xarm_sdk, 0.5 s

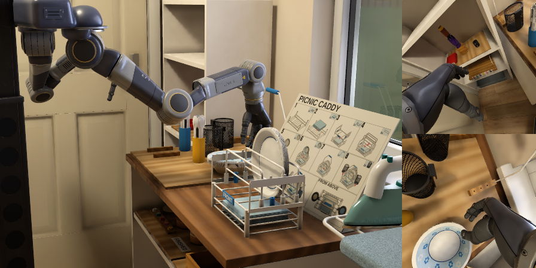R 588 -315 84, -44 -14 -88, 84 27 -47, 28, tips 15 25 125, 23 68 126, 7 68 126, -10 40 66, -21 39 60. L 405 221 177, 0 0 -100, -100 0 0, 96, tips 15 12 123, 21 -106 124, 4 -106 125, -13 -107 122, -28 -104 102. Base. Camera -526 -1711 530, 54 81 -23, 83 -55 0
right.set_servo_cartesian([587.5, -314.9, 84.1, -152.2, 0.0, 107.8])
right.set_gripper_position(247)
right.move_thumb(14.7, 25.1, 124.8)
right.move_index(23.4, 67.9, 125.6)
right.move_middle(6.5, 68.0, 125.6)
right.move_ring(-9.9, 40.3, 66.1)
right.move_little(-21.4, 38.8, 59.5)
left.set_servo_cartesian([404.7, 221.0, 176.6, 179.9, 0.0, -90.0])
left.set_gripper_position(850)
left.move_thumb(15.0, 12.0, 123.1)
left.move_index(21.1, -105.7, 124.2)
left.move_middle(4.0, -106.2, 125.3)
left.move_ring(-12.6, -106.9, 121.5)
left.move_little(-28.2, -104.4, 102.2)
base.move(0.0, 0.0, 0.0)

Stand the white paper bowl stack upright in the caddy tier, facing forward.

right.set_servo_cartesian([574.8, -318.3, 60.3, -152.1, 0.0, 108.3])
right.move_thumb(14.6, 25.1, 124.8)
right.move_index(23.4, 68.3, 125.5)
right.move_middle(6.5, 67.9, 125.6)
right.move_ring(-9.9, 40.0, 65.6)
right.move_little(-20.9, 38.9, 58.9)
left.set_servo_cartesian([404.7, 221.2, 176.6, 179.9, 0.0, -90.0])
